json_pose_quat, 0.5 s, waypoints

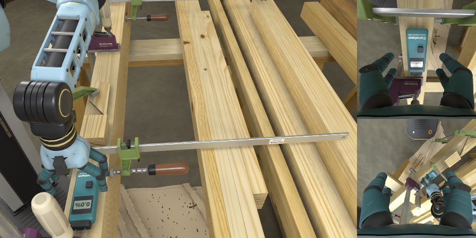R 398 -83 1241, 0 0 -100, 0 100 0, 112, tips 19 -66 131, 19 66 131, -19 66 131, -19 -66 131. L 546 12 987, 1 0 -100, 70 71 1, 89, tips 19 53 131, 19 -52 131, -19 -52 131, -19 52 131. Camera 924 -114 1515, -45 54 -71, 76 65 1
{"right": {"position": [0.398, -0.083, 1.241], "rotation": [0.001, 0.000, -1.000, 0.000], "gripper": 0.112, "thumb": [0.019, -0.066, 0.131], "index": [0.019, 0.066, 0.131], "middle": [-0.019, 0.066, 0.131], "ring": [-0.019, -0.066, 0.131]}, "left": {"position": [0.546, 0.012, 0.987], "rotation": [0.004, 0.379, 0.925, 0.001], "gripper": 0.089, "thumb": [0.019, 0.053, 0.131], "index": [0.019, -0.052, 0.131], "middle": [-0.019, -0.052, 0.131], "ring": [-0.019, 0.052, 0.131]}}

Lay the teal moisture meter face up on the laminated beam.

{"right": {"position": [0.398, -0.082, 1.242], "rotation": [0.000, 0.000, -1.000, 0.000]}, "left": {"position": [0.534, 0.025, 1.060], "rotation": [0.002, 0.384, 0.924, 0.001], "gripper": 0.090, "index": [0.019, -0.053, 0.131], "middle": [-0.019, -0.053, 0.131], "ring": [-0.019, 0.053, 0.131]}}
